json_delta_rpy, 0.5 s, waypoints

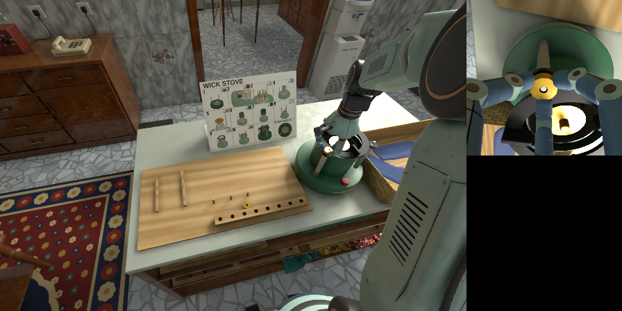R 424 -207 1028, 1 0 -100, 95 -30 1, 22, tips 0 -20 145, 16 8 145, -16 9 145. Base. Head -12 50. Camera 47 194 1534, 63 -13 -77, -21 -98 0

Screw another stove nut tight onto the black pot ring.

{"arm": {"position": {"x": 0.0, "y": -0.5, "z": 1.0}, "rotation": {"roll": -0.4, "pitch": -0.3, "yaw": -68.2}, "grip": 0.05, "thumb": {"thumb_x": 0.0, "thumb_y": 7.1, "thumb_z": -3.1}, "index": {"index_x": -14.0, "index_y": -4.0, "index_z": -6.0}, "middle": {"middle_x": 11.2, "middle_y": -6.2, "middle_z": -5.9}}, "base": {"forward": 0.0, "left": -1.0, "turn_left": 0.0}}
